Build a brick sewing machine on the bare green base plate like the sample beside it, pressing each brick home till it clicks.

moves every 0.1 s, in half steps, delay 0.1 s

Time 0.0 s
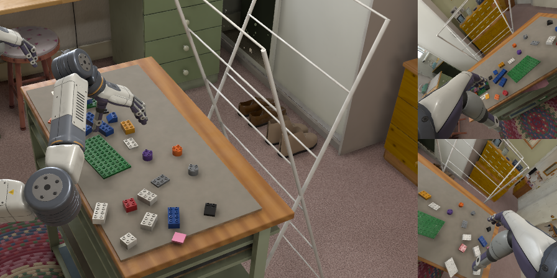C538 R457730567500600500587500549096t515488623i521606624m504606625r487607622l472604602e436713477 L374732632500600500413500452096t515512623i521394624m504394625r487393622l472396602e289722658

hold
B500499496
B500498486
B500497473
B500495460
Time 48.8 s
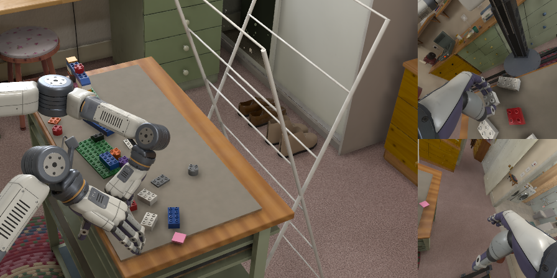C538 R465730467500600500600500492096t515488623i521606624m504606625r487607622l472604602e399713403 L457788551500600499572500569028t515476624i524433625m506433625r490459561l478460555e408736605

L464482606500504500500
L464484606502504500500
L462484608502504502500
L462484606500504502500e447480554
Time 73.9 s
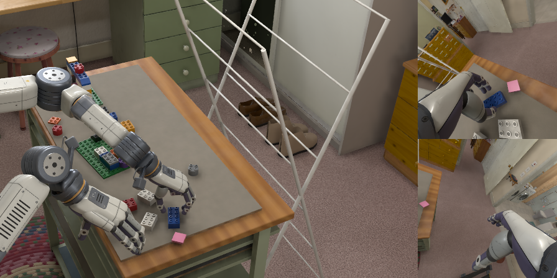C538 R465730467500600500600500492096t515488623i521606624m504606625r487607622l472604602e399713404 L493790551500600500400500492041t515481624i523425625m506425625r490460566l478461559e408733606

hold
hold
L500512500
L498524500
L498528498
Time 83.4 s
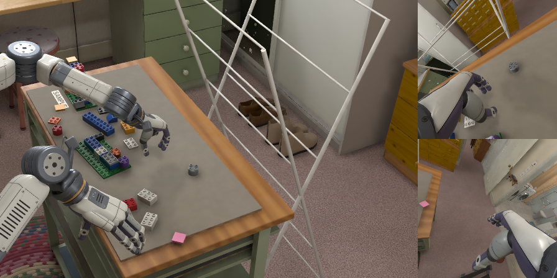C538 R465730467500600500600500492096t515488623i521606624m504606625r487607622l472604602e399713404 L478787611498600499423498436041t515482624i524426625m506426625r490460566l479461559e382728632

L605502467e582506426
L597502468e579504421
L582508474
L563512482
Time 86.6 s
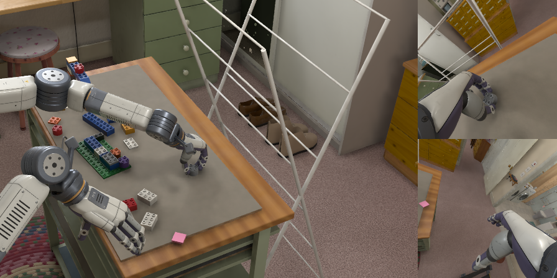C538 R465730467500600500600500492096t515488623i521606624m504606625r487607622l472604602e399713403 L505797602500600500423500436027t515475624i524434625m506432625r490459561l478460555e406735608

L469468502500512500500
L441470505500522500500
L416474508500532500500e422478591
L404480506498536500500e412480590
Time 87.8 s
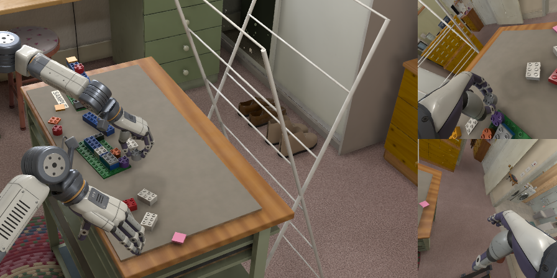C538 R465730467500600500600500492096t515488623i521606624m504606625r487607622l472604602e399713403 L460785605500600500401500489027t515475624i524434625m506432625r490459561l478460555e363725642

L429496503500528500500
L445504503500522502500
L469514502500512502500
L488518500
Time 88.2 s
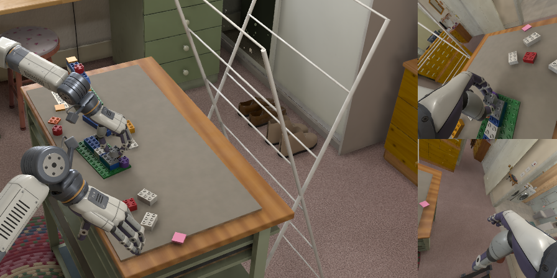C538 R465730467500600500600500492096t515488623i521606624m504606625r487607622l472604602e399713403 L446784606501600501400501509027t515475624i524434625m506432625r490459561l478460555e348722645

L498512500
Lt501496500m500502499r500500499
hold
hold
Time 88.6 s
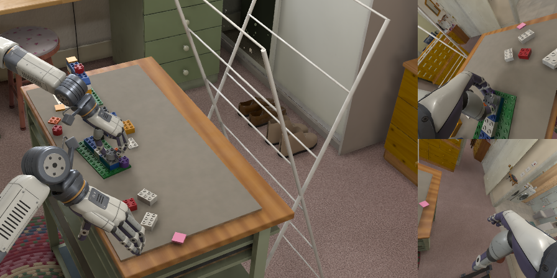C538 R465730467500600500600500492096t515488623i521606624m504606625r487607622l472604602e399713403 L444787606500600501401500511027t515475624i524434625m506432625r490459561l478460555e347722645

hold
hold
hold
L500504500
L500506498502500502500
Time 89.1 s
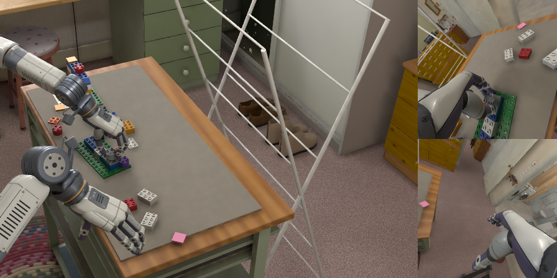C538 R465730467500600500600500492096t515488623i521606624m504606625r487607622l472604602e399713404 L444787606500600501401500511027t515475625i524434625m506433625r490459561l478460555e347722645

L500506498
L502504498
L500506500
L500508500
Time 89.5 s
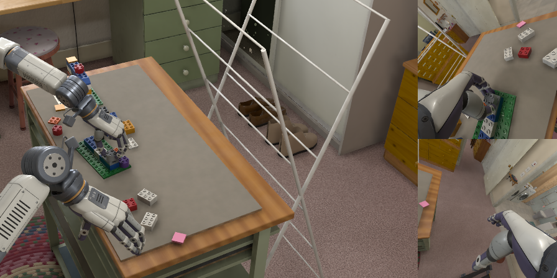C538 R465730467500600500600500492096t515488623i521606624m504606625r487607622l472604602e399713404 L444788606499600501401499511027t515475625i524434625m506433625r490459561l478460555e348722645

hold
L500504500
hold
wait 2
L500506500t502486496i499507499m500506498
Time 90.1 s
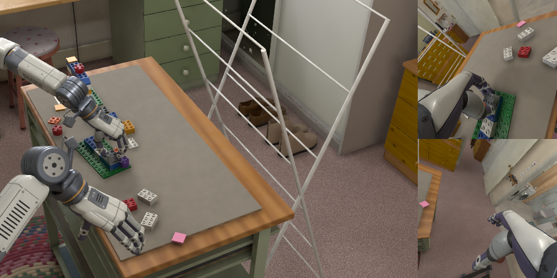C538 R465730467500600500600500492096t515488623i521606624m504606625r487607622l472604602e399713404 L444788605499600501401499511027t515475625i524434625m506433625r490459561l478460555e348722645

L500510500t503471490i498514496m499512495l501500499
L500514500t505458480i497521492m499519491r500499498l501500498
L500520500i497521492r500499497
L500522502t505459481i497522492m500519492l500499498
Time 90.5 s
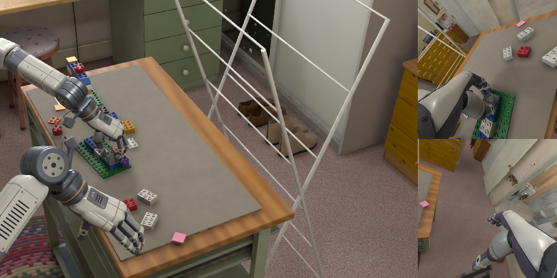C538 R465730467500600500600500492096t515488623i521606624m504606625r487607622l472604602e399713404 L444789605499600501401499511023t515472624i524435625m506434624r490459560l479459554e348722645

L502522502r500499498l500499498
Lt505459480r499499498
L500522500
hold
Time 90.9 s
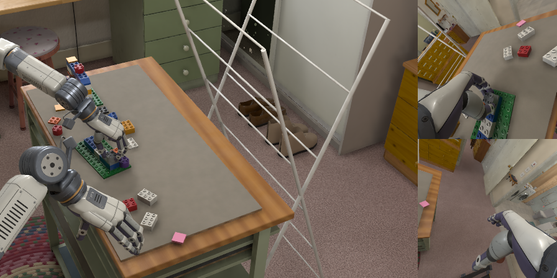C538 R465730467500600500600500492096t515488623i521606624m504606625r487607622l472604602e399713404 L444789606500600501401500511023t516473624i524436625m507434624r490457557l478458552e349722645

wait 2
L500514500t502477493i498511497m499510497
L500506500t500501500i500501500m500501500
L500502500t500502500i500498500m500498500
L500500500t500504500i500496500m501496500
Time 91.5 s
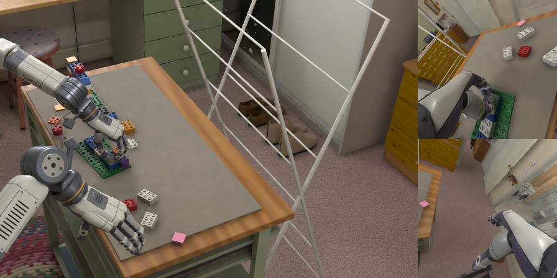C538 R465730467500600500600500492096t515488623i521606624m504606625r487607622l472604602e399713403 L444789605499600501401499511026t515475624i525435625m507434624r490457557l478458552e348722645

L500498500t500507500i500492500m500492500r500500502l500501502
L500496500i499492500m500491501r500501504l501502503
L500484500t500503500i499496500m499496501l501503503
L502470496m500500501r501503504l501502503
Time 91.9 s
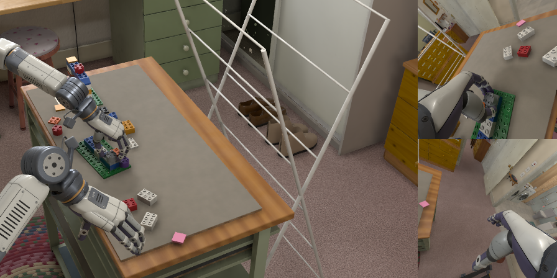C538 R465730467500600500600500492096t515488623i521606624m504606625r487607622l472604602e399713404 L444788606499600501401499511041t515481624i524426625m507424625r490458560l479461554e348722645

L511452479500502500500t500499500m500502500r500502504l501501503
L521444460500504500500l500500502
L537462434500506500500r500500502l500500502
L549490414500506500500t500501500i500498500m500499500r500500502e583510482
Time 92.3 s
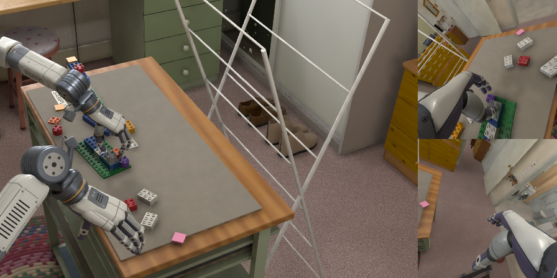C538 R465730467500600500600500492096t515488623i521606624m504606625r487607622l472604602e399713404 L447779600499600501401499513039t515481624i524427625m507426625r490461564l479462557e350722645

L555512402500506500500l500500502
L557516400500508498500i500499500
L555520402498508500500r500499501l500499501
L553520404498508500500
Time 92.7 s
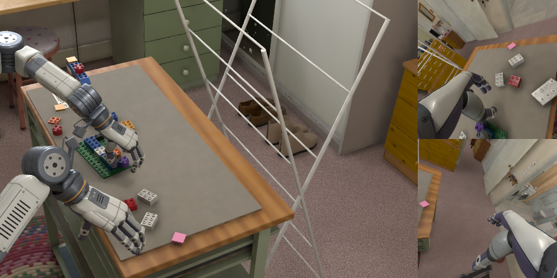C538 R465730467500600500600500492096t515488623i521606624m504606625r487607622l472604602e399713403 L459782579499600501402499518041t515481624i524425625m507425625r490460566l478461559e373726638

L553520404500508498500
L553518404500506498500
L552518406498506500500e578514439
L550518412498506500500e573510437
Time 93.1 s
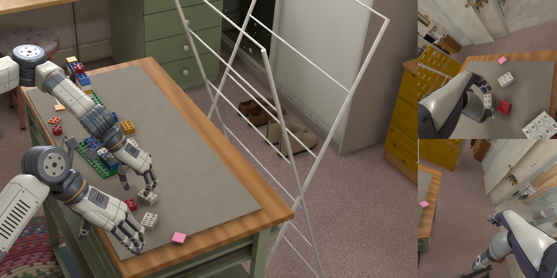C538 R465730467500600500600500492096t515488623i521606624m504606625r487607622l472604602e399713403 L469785562500600501403499522041t515481624i524425625m507425625r490460566l478461559e386729630

L540518426500506498500
L529520445500504498500
L516522472
L507520489
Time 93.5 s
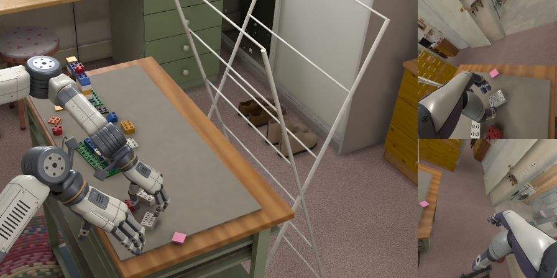C538 R465730467500600500600500492096t515488623i521606624m504606625r487607622l472604602e399713403 L476790548500600500403500526041t515481624i524425625m507425625r490460566l478461559e399732617

L500514500
hold
hold
hold
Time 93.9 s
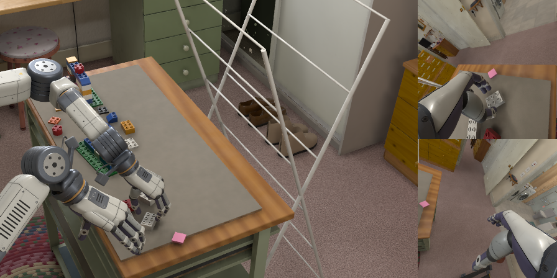C538 R465730467500600500600500492096t515488623i521606624m504606625r487607622l472604602e399713403 L476791548500600500403500526041t515481624i524425625m507425625r490460566l478461559e399733617

hold
L500512500500502500500
L500524500
L500528500
L500522498t500495500i500505500m500505500
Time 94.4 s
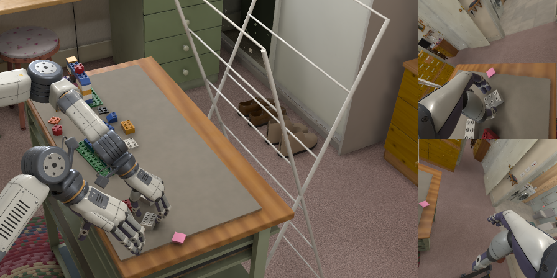C538 R465730467500600500600500492096t515488623i521606624m504606625r487607622l472604602e399713403 L476794548500600500404500527041t515481624i524425625m507425625r490460566l478461559e399734617

L498516498
L500508500i500505500
L500504500t500496500i500505500m500505500
Li500505500
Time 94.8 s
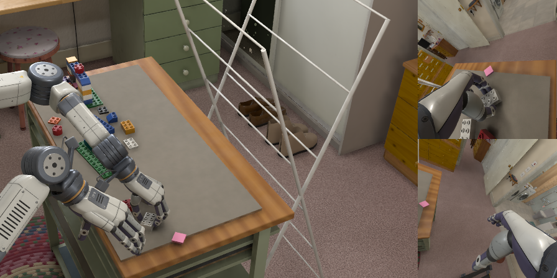C538 R465730467500600500600500492096t515488623i521606624m504606625r487607622l472604602e399713403 L476797547500600500404500527031t515477624i524430625m507430625r490460566l478461559e399736617

Lt500497500i500502500m500505500
Lm500501499r500500499
Lt500497499r500500497l501500498
hold
Lt500495499i500503499m499503499r500500497l501500497
Lm499503500r500499498
hold
